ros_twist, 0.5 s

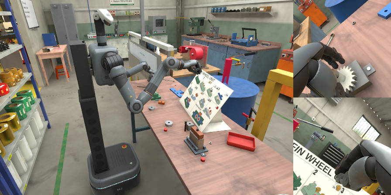R 609 -338 1118, 63 -14 -77, 75 -16 64, 0, tips 17 42 123, 24 53 125, 6 50 124, -13 41 61. L 551 263 857, 0 0 -100, -100 7 0, 73, tips 17 -2 124, 28 -91 125, 6 -91 125, -13 -40 67. Base. Camera -116 -1242 1485, 32 84 -44, 93 -37 -3

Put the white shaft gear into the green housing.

right_twist: {linear: {x: 0.000, y: 0.000, z: 0.000}, angular: {x: 0.00, y: 0.00, z: 0.00}}
right_gripper: {position: 0.000}
right_thumb: {thumb_x: 0.000, thumb_y: 0.000, thumb_z: 0.000}
right_index: {index_x: 0.000, index_y: 0.000, index_z: 0.000}
right_middle: {middle_x: 0.000, middle_y: 0.000, middle_z: 0.000}
right_ring: {ring_x: 0.000, ring_y: 0.000, ring_z: 0.000}
left_twist: {linear: {x: 0.000, y: 0.000, z: 0.000}, angular: {x: 0.00, y: 0.00, z: 0.00}}
left_gripper: {position: 0.046}
left_thumb: {thumb_x: 0.000, thumb_y: -0.029, thumb_z: 0.000}
left_index: {index_x: -0.002, index_y: 0.026, index_z: 0.000}
left_middle: {middle_x: 0.000, middle_y: 0.027, middle_z: 0.000}
left_ring: {ring_x: 0.000, ring_y: 0.000, ring_z: 0.000}
cmd_vel: {linear: {x: 0.000, y: 0.000}, angular: {z: 0.000}}
